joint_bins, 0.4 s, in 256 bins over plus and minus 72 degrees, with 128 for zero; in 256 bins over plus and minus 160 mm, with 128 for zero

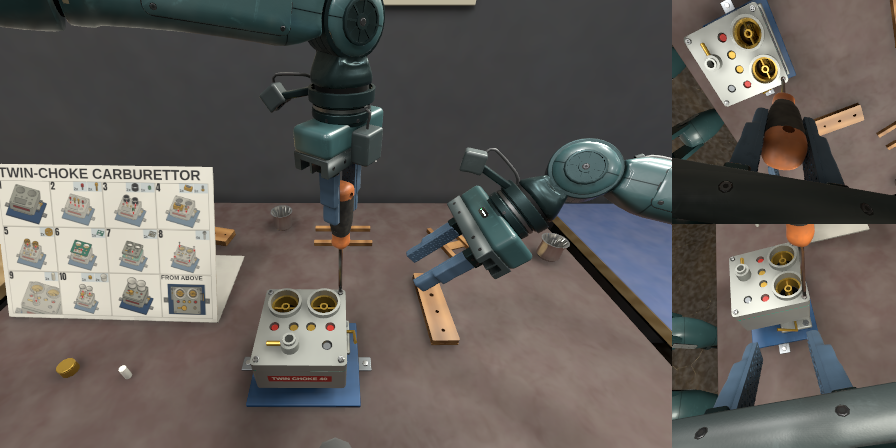R joints 96 62 -94 114 125 -55 -48, 415 -118 218, 1 72 -70, 100 0 1, 43. L joints 129 7 -116 81 132 -80 115, 453 -7 292, 0 0 -100, 80 -59 0, 31. Torso joints 376. Base. Head 0 37. Camera 116 0 518, 80 0 -60, 0 -100 0

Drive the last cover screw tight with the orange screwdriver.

128 128 128 128 128 128 128 100 127 128 128 128 127 129 129 0 128 128 128 128 128 128
